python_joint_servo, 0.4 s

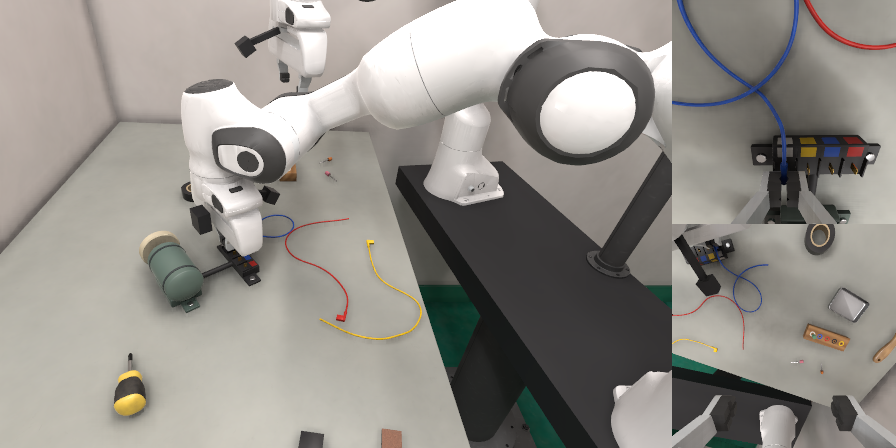R joints 23 -14 -13 136 -2 56 -183, 519 -282 261, 2 3 -100, 24 -97 -3, 80. L joints 42 54 -8 71 7 56 59, 666 -84 37, 0 1 -100, -44 90 1, 4. Camera 633 508 514, -22 -77 -60, -97 22 8
right.servo_j([0.399, -0.251, -0.232, 2.376, -0.033, 0.983, -3.188])
right.gripper.move(0.080)
left.servo_j([0.726, 0.938, -0.136, 1.243, 0.128, 0.978, 1.026])
left.gripper.move(0.004)

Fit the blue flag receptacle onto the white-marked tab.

left.servo_j([0.725, 0.925, -0.134, 1.248, 0.129, 0.976, 1.025])
left.gripper.move(0.000)
